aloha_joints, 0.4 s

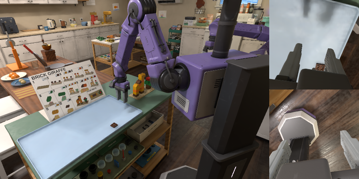R joints 155 70 51 129 79 119 -167, 355 -260 291, 0 0 -100, 0 -100 0, 94. L joints 161 9 -20 132 5 -32 -70, 360 360 113, 0 0 -100, -86 -51 0, 45. Torso joints 688. Base. Camera -465 564 618, 84 -29 -46, -34 -94 -2
[2.814, 0.160, -0.348, 2.299, 0.082, -0.559, -1.223, 0.47, 2.705, 1.223, 0.898, 2.251, 1.385, 2.084, -2.914, 1.00, 0.688, 0.000, 0.000, 0.000]

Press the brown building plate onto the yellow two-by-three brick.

[2.830, 0.324, -0.639, 2.379, -0.108, -0.377, -1.453, 0.47, 2.705, 1.223, 0.898, 2.252, 1.383, 2.084, -2.915, 1.00, 0.688, 0.000, 0.000, 0.000]
